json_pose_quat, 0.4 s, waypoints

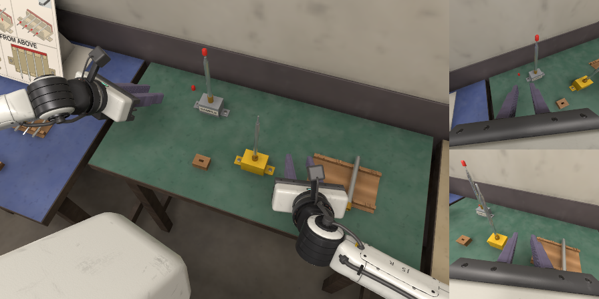R 542 -149 112, 79 20 -58, 20 -98 -7, 35. L 585 215 173, 67 -22 -71, -31 -95 0, 32. Camera 174 -123 797, 45 18 -87, 31 -95 -4
{"right": {"position": [0.542, -0.149, 0.112], "rotation": [0.078, -0.886, -0.072, -0.452], "gripper": 0.035}, "left": {"position": [0.585, 0.215, 0.173], "rotation": [0.060, 0.912, -0.145, 0.379], "gripper": 0.032}}

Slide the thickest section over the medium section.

{"right": {"position": [0.557, -0.211, 0.094], "rotation": [0.043, -0.966, -0.028, -0.255], "gripper": 0.033}, "left": {"position": [0.586, 0.215, 0.173]}}
